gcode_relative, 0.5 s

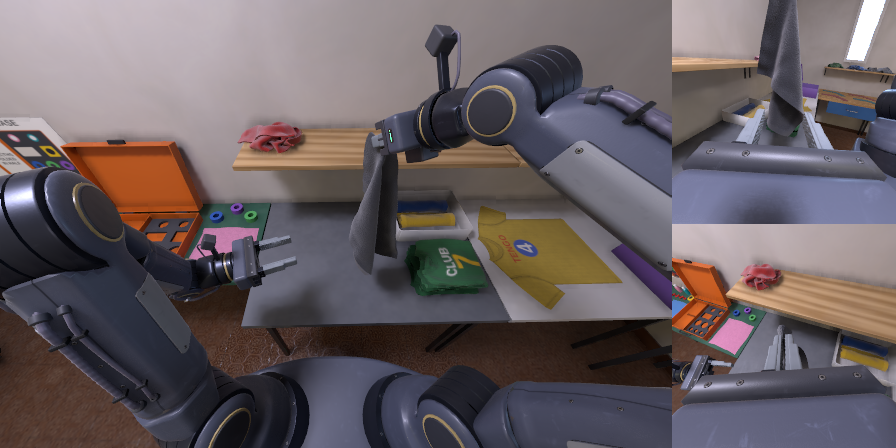R 439 -81 571, 73 38 -57, 46 -89 0, 4. L 358 113 338, 33 -94 0, -94 -33 0, 55. Base. Head 0 48. Camera 50 0 774, 67 0 -74, 0 -100 0

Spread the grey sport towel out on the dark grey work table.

T1 G91 G1 X4.2 Y3.2 Z-4.3 A0.4 B-0.9 C15.4 S0.0
T2 G91 G1 X18.8 Y9.7 Z-5.7 A-3.4 B-1.0 C-2.9 S54.7
